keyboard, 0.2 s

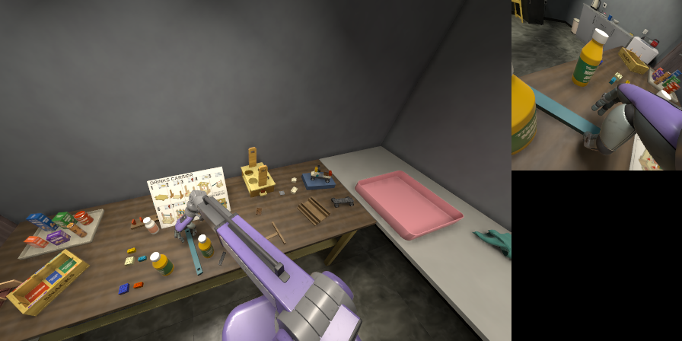R -347 842 420, 9 98 -15, -87 0 -50, 42, tips 15 19 122, 24 76 123, 6 76 123, -8 31 78, -18 32 70. Base. Camera 897, 0 67 74, 100 0 0

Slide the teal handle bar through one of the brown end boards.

> d1 f4 x1
